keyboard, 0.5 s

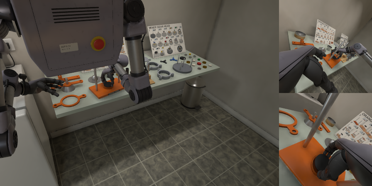R -178 652 1008, 0 100 1, -82 -1 57, 53, tips 15 11 124, 23 80 126, 5 79 125, -12 42 57, -28 39 53. L -385 528 740, 89 44 14, 19 -6 -98, 96, tips 15 12 123, 26 -105 124, 5 -106 125, -16 -106 122, -40 -102 103. Base. Camera 1479, 3 58 81, 100 -6 0

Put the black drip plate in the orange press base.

R> f8 x15
